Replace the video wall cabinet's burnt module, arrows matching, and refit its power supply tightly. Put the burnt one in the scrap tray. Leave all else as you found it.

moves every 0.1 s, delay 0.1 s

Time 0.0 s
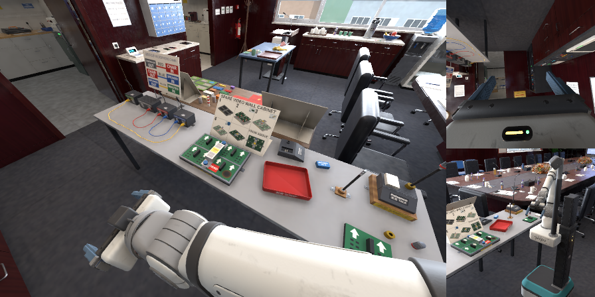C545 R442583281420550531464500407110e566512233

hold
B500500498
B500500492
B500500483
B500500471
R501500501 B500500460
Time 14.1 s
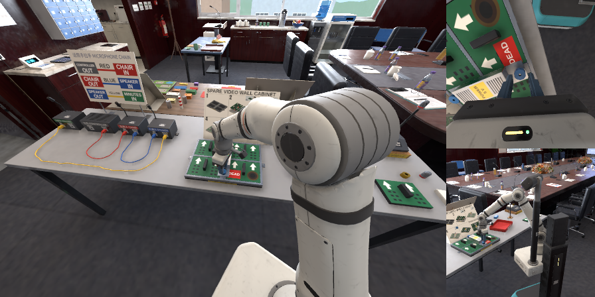C545 R501638353499600499457499410032e532524285

R499512500
R500509500
R500506500
hold
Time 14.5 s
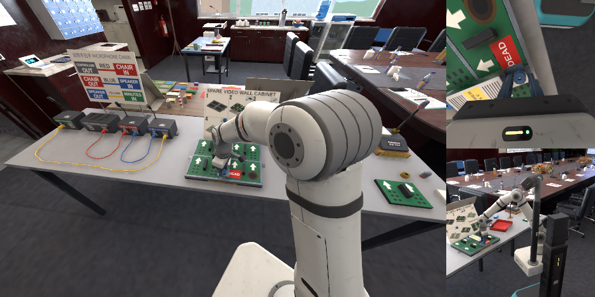C545 R501642353499600499457499410032e530526288

hold
R500499500500500500468
hold
hold
hold
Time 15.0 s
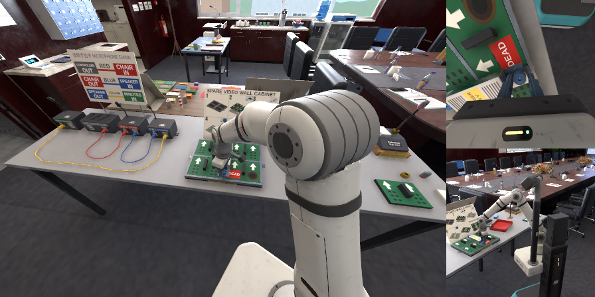C545 R501642353499600499457499410031e530526288

R500500498
hold
hold
hold
R500500498499475500500
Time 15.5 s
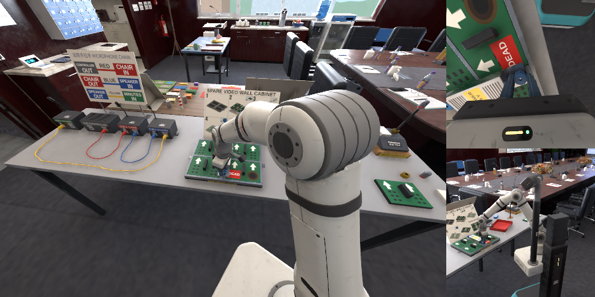C545 R501642354499600499457499410026e530526287

R500500498500451500500
R500500499500442500500
R501500499500441500500
R501500500500441501500
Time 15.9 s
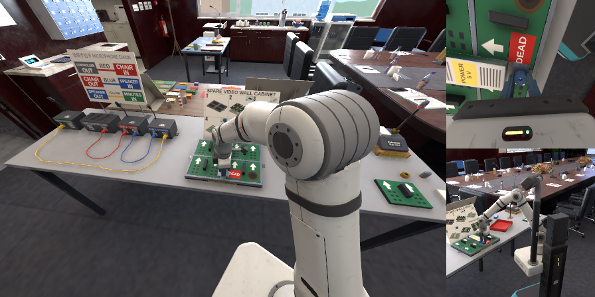C545 R501642354499600499525499403025e530526288

R500500500500441501500
R500500501500441500500
R500500501501441500500
R500500501501441500500
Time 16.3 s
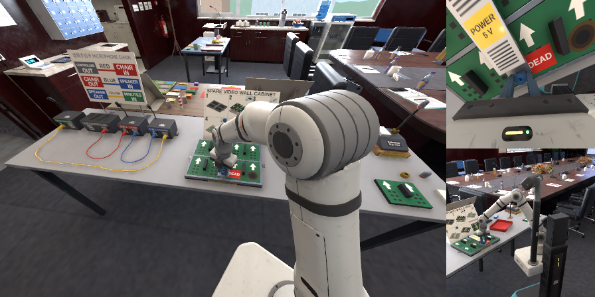C545 R501642353499600498595500468025e530526288

R499500501501441501500
R499500502500441501500
R498500502500442501500
R498500501501442501500
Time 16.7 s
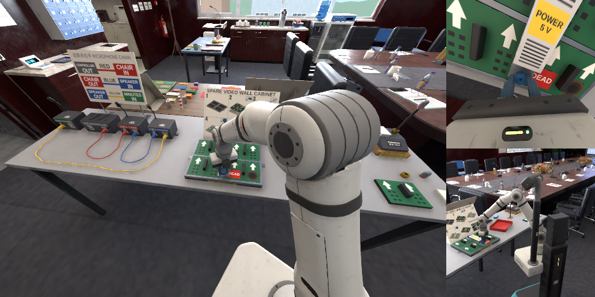C545 R501642353499600498590501543025e530526288

R497500501501441501500
R497500501500441501500
R497500501500441501500
R497500500500441501500
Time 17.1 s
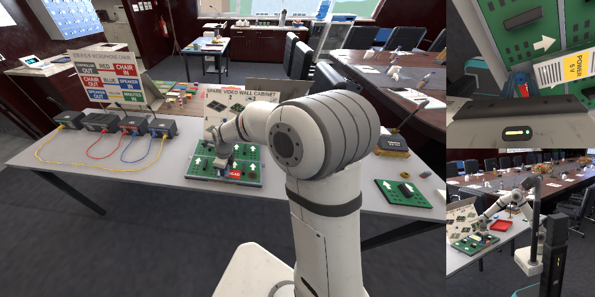C545 R502642354500600498513502599025e530526288

R496500500500441501500
R496500499500441501500
R496500499500441501500
R497500499500441502500
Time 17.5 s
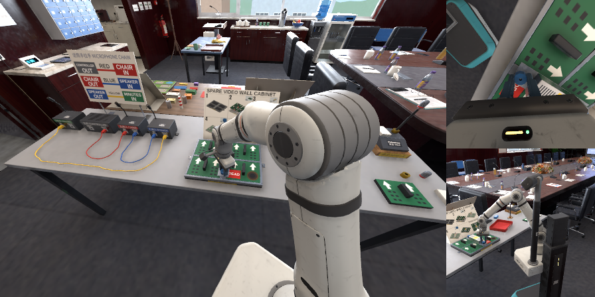C545 R502642354500600499431501573025e530526288

R497500498500442502500
R497500498500442501500
R498500498500445501510
R498500497499465501507
